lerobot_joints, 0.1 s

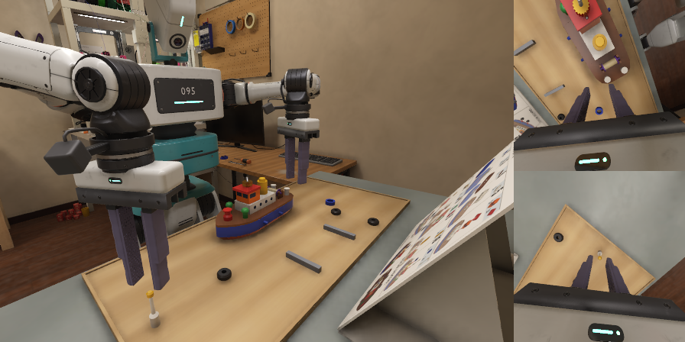R joints 115 49 -125 87 -73 76 92, 511 -335 918, 0 0 -100, -88 -48 0, 32. L joints 95 35 -91 102 -85 91 -43, 451 131 934, 0 -1 -100, -94 35 0, 46. Torso joints 340. Base. Camera 837 -449 1161, -65 70 -29, 74 67 -3
{"right_j1.pos": 115.1, "right_j2.pos": 49.3, "right_j3.pos": -125.2, "right_j4.pos": 87.0, "right_j5.pos": -72.8, "right_j6.pos": 75.9, "right_j7.pos": 92.1, "right_grip.pos": 25, "left_j1.pos": 94.9, "left_j2.pos": 34.5, "left_j3.pos": -91.1, "left_j4.pos": 101.5, "left_j5.pos": -85.5, "left_j6.pos": 90.6, "left_j7.pos": -43.3, "left_grip.pos": 36, "t1.pos": 339.6, "forward.pos": 0.0, "left.pos": 0.0, "turn_left.pos": 0.0}

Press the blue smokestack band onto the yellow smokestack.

{"right_j1.pos": 115.2, "right_j2.pos": 49.3, "right_j3.pos": -125.2, "right_j4.pos": 87.0, "right_j5.pos": -72.8, "right_j6.pos": 76.0, "right_j7.pos": 92.1, "right_grip.pos": 25, "left_j1.pos": 93.4, "left_j2.pos": 38.6, "left_j3.pos": -94.1, "left_j4.pos": 97.7, "left_j5.pos": -87.6, "left_j6.pos": 87.9, "left_j7.pos": -52.0, "left_grip.pos": 36, "t1.pos": 338.8, "forward.pos": -0.1, "left.pos": -0.1, "turn_left.pos": 0.0}
